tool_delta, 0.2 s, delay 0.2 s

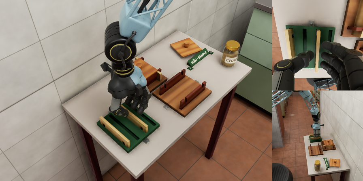R -40 694 574, 4 100 3, 72 -5 70, 17, tips 0 -21 176, 30 19 178, 0 19 178, -30 19 178. Camera 766, -2 73 69, 100 3 0

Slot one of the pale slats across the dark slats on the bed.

R489501524501501500493t500504500i500495500m500496500r500495500
